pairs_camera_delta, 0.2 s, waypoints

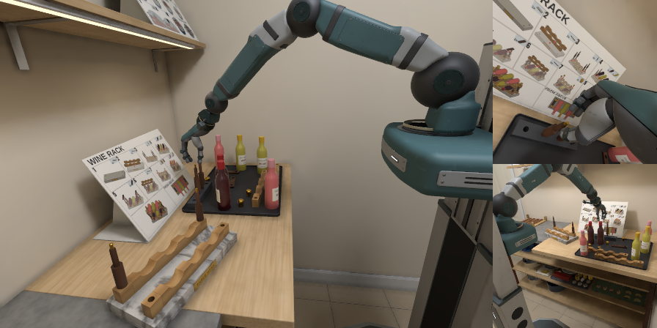R -195 -16 912, 5 94 33, -89 -11 45, 35, tips 14 22 125, 21 72 126, 4 72 126. Base. Camera 462, -4 -94 -34

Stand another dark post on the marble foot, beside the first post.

position x=+1 y=+24 z=+13 rotation rx=+0.4 ry=+0.0 rz=+0.7 grip=-1 thumb thumb_x=+0 thumb_y=+0 thumb_z=+0 index index_x=+0 index_y=+0 index_z=+0 middle middle_x=+0 middle_y=+0 middle_z=+0 | base forward=+0 left=+0 turn_left=+0.0
